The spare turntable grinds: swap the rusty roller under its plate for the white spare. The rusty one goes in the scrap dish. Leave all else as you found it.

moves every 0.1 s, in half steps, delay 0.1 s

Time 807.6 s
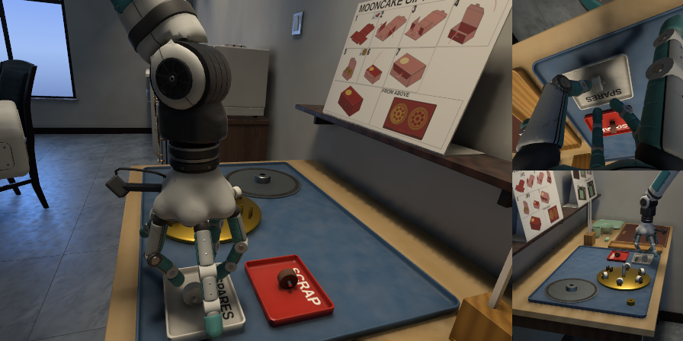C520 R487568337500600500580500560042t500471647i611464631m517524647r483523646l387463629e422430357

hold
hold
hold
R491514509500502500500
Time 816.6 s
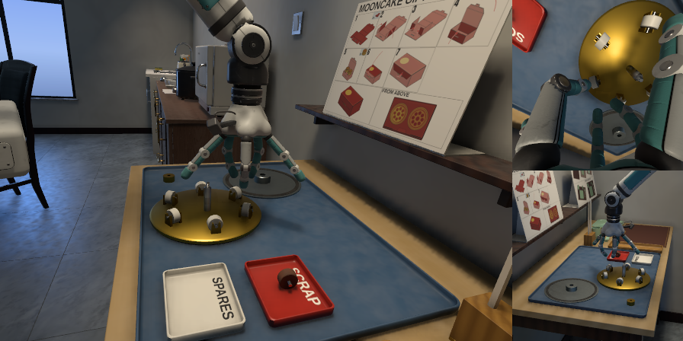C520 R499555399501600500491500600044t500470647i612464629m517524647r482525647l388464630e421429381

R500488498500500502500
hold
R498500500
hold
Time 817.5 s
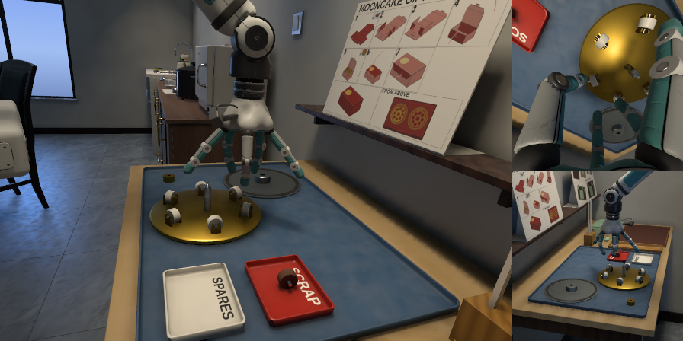C520 R499553399500600500491500600094t500444652i602467638m532544652r468544652l398467638e421428381

Rt500467495m521529495r479528495
Rt500482495m511515495r489514495
hold
Rr499502499
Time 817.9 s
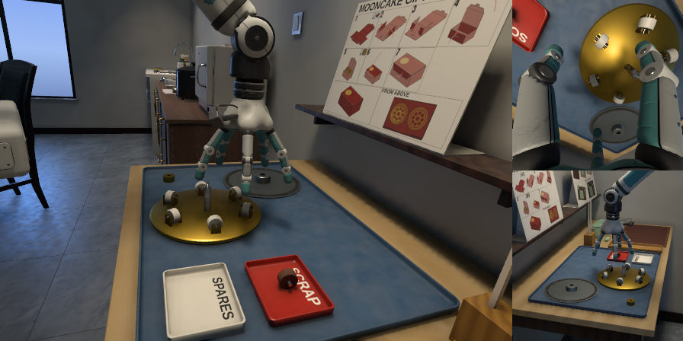C520 R499553399500600500491500600158t500411647i587472646m553572647r447572647l413472646e421428381

R498498500t500502500i498501500m500500499l502501500
R500498516501496492500t500511500i495502500m498497500r503497500l505502500
R502498539505488483500t500513500i493503500m496494500r505494500l507503500
R503498561506474475500t500510500i491503500m494492500r506492500l509503500
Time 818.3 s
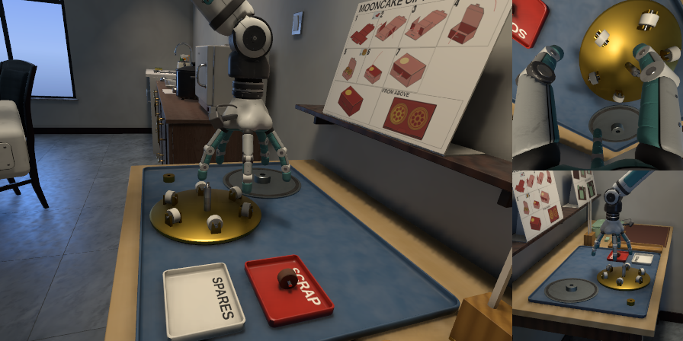C520 R500553403506600501487499599151t500420647i581474647m551569647r450569647l419474647e419428382

R505498574504460472500t500506500i490503500m494491500r506492499l509503500
R504498578504448460500t500505500i490503500m494492500r506492500l510503500
R504500578506440446500t500504500i490503500m494492500r506492500l510503500
R504498578501436452500t500504500i490503500m493491500r506491500l511503500
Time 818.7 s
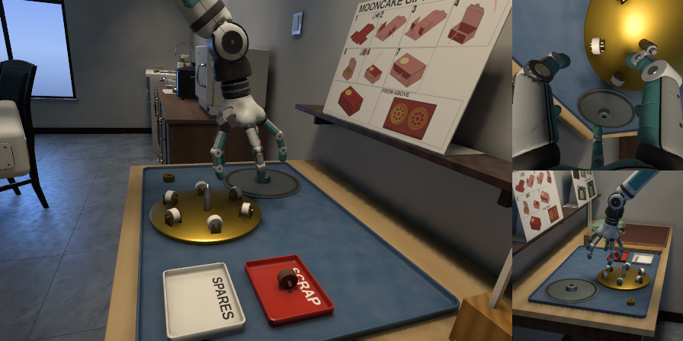C520 R502554419531594512453505588129t500427647i569478647m543559647r457559647l431478647e413425385

R506498578491436466500t500505500i489504500m493491500r506491500l511503500
R510500578485438479500t500506500i489504500m493491500r506491500l511503500
R510500578482438487500t500507500i489504500m494491500r506491500l511504500
R508504580479440489500t500508500i489503500m494491500r507491500l511504500
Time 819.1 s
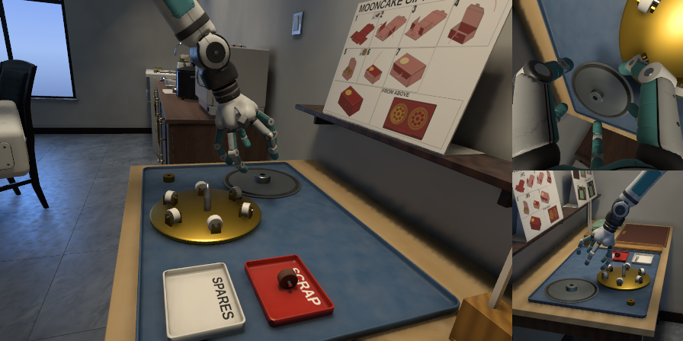C520 R504554437540589520421523557107t500434647i556482647m535548647r465548647l444482647e414426390

R508510578479440489500t500508500i489503500m493491500r507491500l511504500
R507522570481444489500t500509500i489504500m493491500r507491500l511504500
R505534556483450489500t500509500i489504500m493490500r507491500l511504500
R503536535487462492500t500509500i495502500m497495500r503495500l505502500
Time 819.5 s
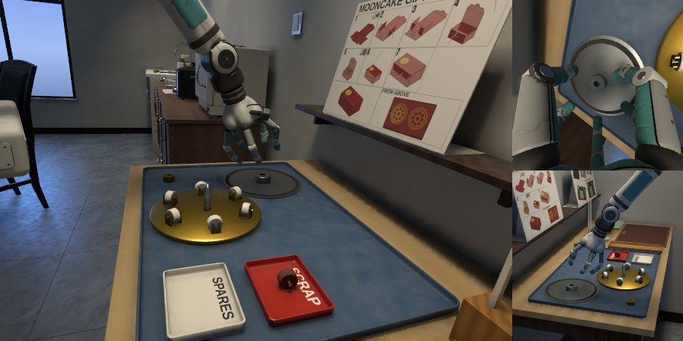C520 R505558452539589523408535516082t500445647i543486647m527537647r473538647l457486647e419432398

R500528514493476495500t500510500i495501500m497495500r503495500l505501500
R500514502496488497500t500511500i497501500m498497500r502497500
R498504498t500502499i497501499m498497499r502497499l503501499
Rt500504499i492503498m495493498r506493498l508503498
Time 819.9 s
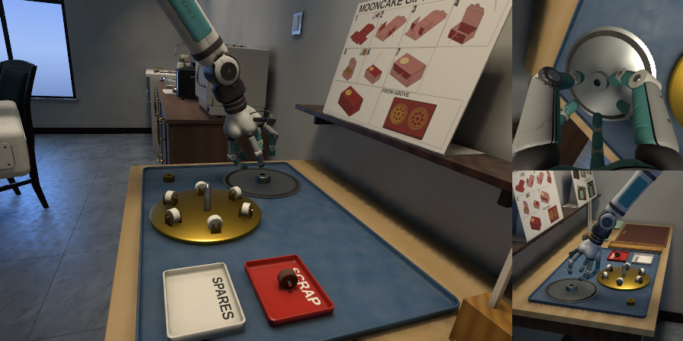C520 R505563454538589524408538504068t500456647i539487647m524533647r476533647l461487647e421434400

Rt500503500i499500500m499500500r501499500l501500500
Rt500502500i499500500m499499500r501499500l501500500
Ri503499501m502503501r498503501l497499501
Rt500502500
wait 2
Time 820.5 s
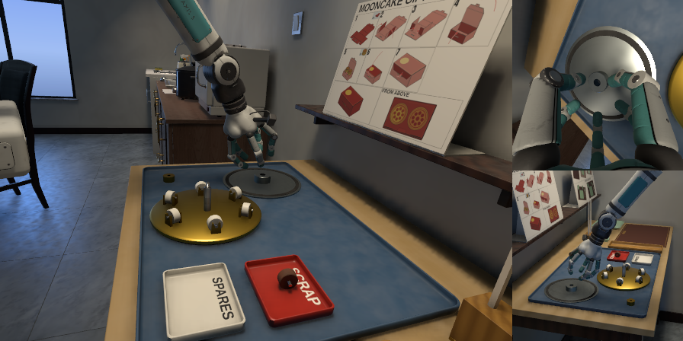C520 R505563454538589524408538504064t500459646i537488647m523532647r477532647l463488647e421434400

R508504503495500507500
R521510511487500520500
R530516517479500533500
R530518517475500543500
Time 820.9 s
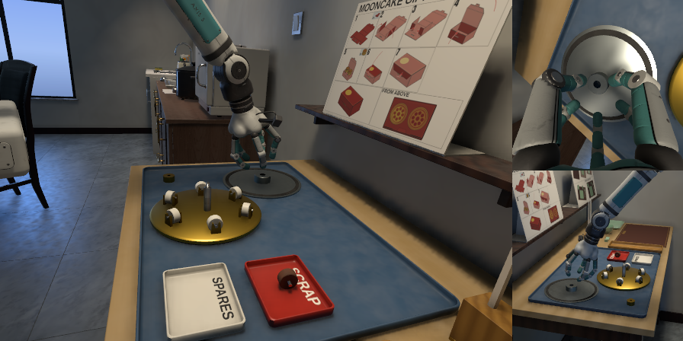C520 R509565456525595516403526501064t500460646i538488647m523532647r477532647l462488647e427440404

R522522514475500541500
R515528508478500535500i499500500m499499500r501499500l501500500
R506532503486500522500t500504500i496501500m497496500r503496500l504501500
R502536498495500509500t500505500i495502500r503495500l505502500
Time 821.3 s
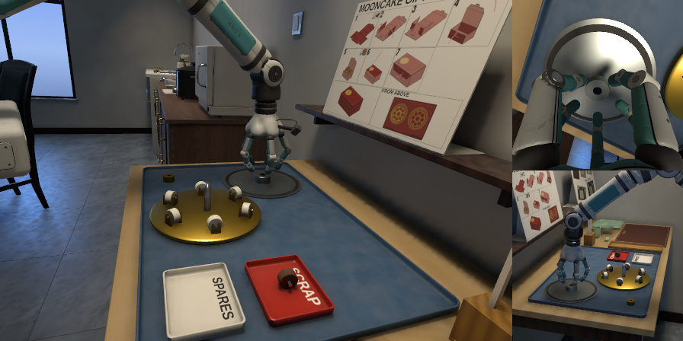C520 R512571458501600500400501499061t500461646i537488647m523531647r477531647l463488647e438455411

R498530498t500505500i495502500m497496500r503495500l505502500
R498524498t500505500i495502500m497496500r503495500l505502500
R498514498t500505500i495501500m497496500r503496500l505502500
Rt500505500i495501500m497496500r504496500l505502500
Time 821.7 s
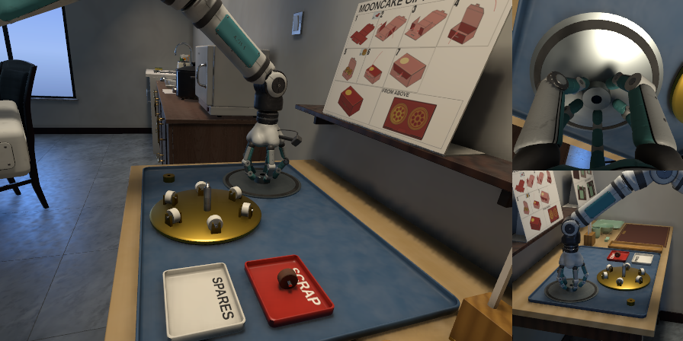C520 R512577458500600500400500499048t500468646i531490647m519526647r481526647l469490647e440458412

Rt500505500i495502500m497496500r501499500l500500499
Rt500499500i495502500m497496500l500500499
Rt500499500i500500499m499498500
Rt500506498i493502497m496494497r506491496l510503497
Rt500513495i485505492m491487492r511485492l518506493
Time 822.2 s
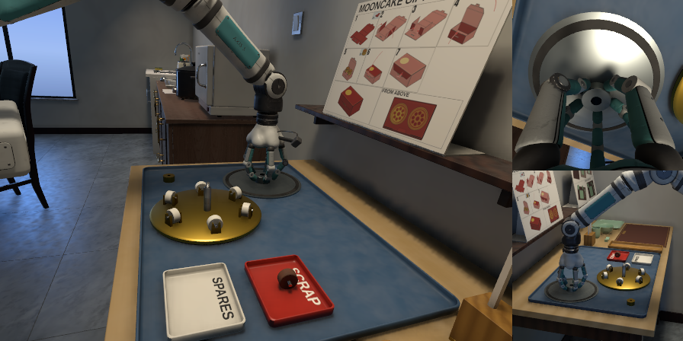C520 R512577458500600500400500499043t500470647i527491646m516523647r482525647l470490646e440458412

Rt500518492i477508488m486481487r516479487l525508488
Rm487481488
Rr514480488l523508489
Rm487482489
R500496498i478506489
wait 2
R500474498
R500452498
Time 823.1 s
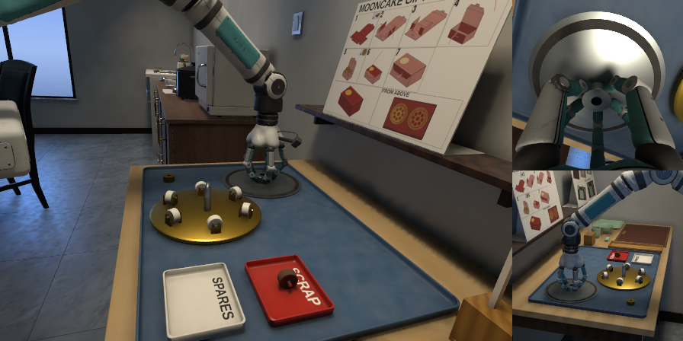C520 R512576458500600500400500499041t500471646i526492646m516522646r483524646l471490646e439457412

R500434498
R497426495
R492412487
R484408473
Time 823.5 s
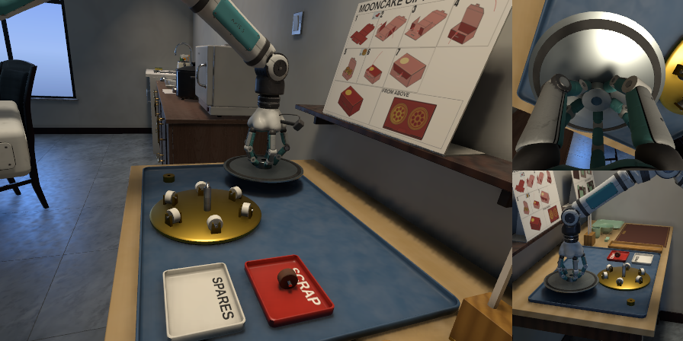C520 R511561457500600500400500499041t500471646i526492646m516522646r483524646l471490646e435450409

R467430442
R452458416
R443482400
R441492400
